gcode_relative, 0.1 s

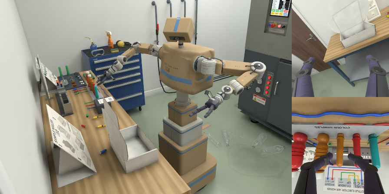R 491 -569 96, 83 -18 -53, 22 98 0, 38, tips 0 -28 146, 0 27 147. L 312 476 176, 96 -1 -29, -14 -89 -43, 126, tips 0 75 146, 0 -74 147. Base. Camera 1122 1238 865, -47 -76 -45, -83 56 -7

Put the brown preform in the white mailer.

T1 G91 G1 X9.7 Y-2.1 Z-6.1 A0.0 B0.0 C0.0 S37.9
